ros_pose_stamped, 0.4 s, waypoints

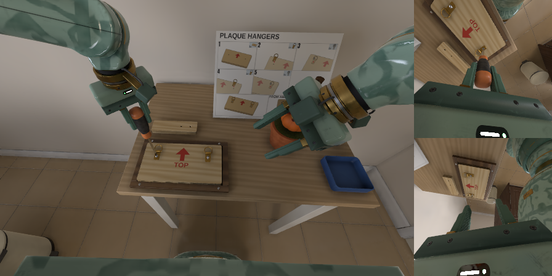R 347 -113 235, 5 59 -80, -93 -27 -25, 56. L 425 176 196, 2 0 -100, -61 79 -1, 29. Base. Head 1 54. Camera 139 2 516, 59 1 -80, 2 -100 0
right_pose: {position: {x: 0.3468, y: -0.1131, z: 0.2351}, orientation: {x: -0.780, y: 0.542, z: 0.156, w: 0.271}}
right_gripper: {position: 0.0562}
left_pose: {position: {x: 0.4249, y: 0.1759, z: 0.1957}, orientation: {x: -0.323, y: 0.946, z: -0.001, w: 0.008}}
left_gripper: {position: 0.0287}
base: {forward: 0.0000, left: 0.0000, turn_left: 0.000}
head: {pan: 0.024, tilt: 0.935}

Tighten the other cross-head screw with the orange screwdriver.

right_pose: {position: {x: 0.3469, y: -0.1136, z: 0.2351}, orientation: {x: -0.780, y: 0.542, z: 0.156, w: 0.271}}
left_pose: {position: {x: 0.4255, y: 0.1767, z: 0.1943}, orientation: {x: -0.322, y: 0.947, z: -0.001, w: 0.008}}
left_gripper: {position: 0.0003}
base: {forward: 0.0001, left: 0.0000, turn_left: 0.000}
